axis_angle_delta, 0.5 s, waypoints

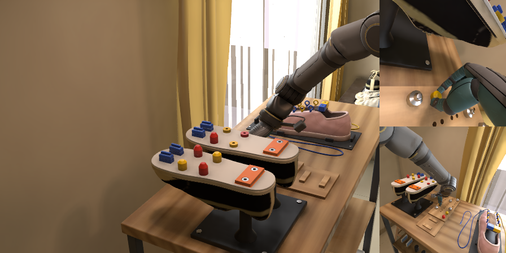R 560 -60 32, 0 0 -100, 70 71 -1, 5, tips 13 26 104, 13 51 105, 6 37 57. Base. Camera 142 851 612, 50 -76 -42, -85 -53 -6

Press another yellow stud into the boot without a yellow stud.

position: 0.1 0.0 3.5; gripper: 0.0; thumb: 0.2 1.9 -0.7; index: 0.3 -1.9 -0.7; middle: 0.0 0.0 -0.3
base: 0.0 0.0 0.0
